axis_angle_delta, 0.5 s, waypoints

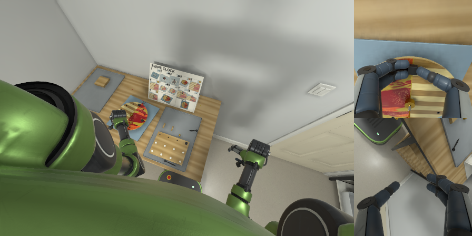R 384 -253 978, 24 35 -91, 52 74 42, 56, tips 0 -37 145, 12 36 147, -12 36 147. L 341 546 897, 0 0 -100, 18 98 0, 13, tips 0 15 128, 12 -15 130, -12 -15 130. Base. Camera 91 22 1828, 43 16 -89, 34 -94 0

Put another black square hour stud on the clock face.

right position: 0.0 0.0 0.0; rotation: 0.80 -0.59 0.11 0.7; gripper: 5.5; thumb: 0.0 0.0 0.0; index: 0.0 0.0 0.0
left position: 0.0 0.0 0.5; rotation: 0.45 -0.76 0.47 0.5; gripper: 0.0; thumb: 0.0 -0.4 -0.2; index: 0.0 0.3 -0.1; middle: 0.0 0.3 -0.1
base: 0.0 0.0 0.1
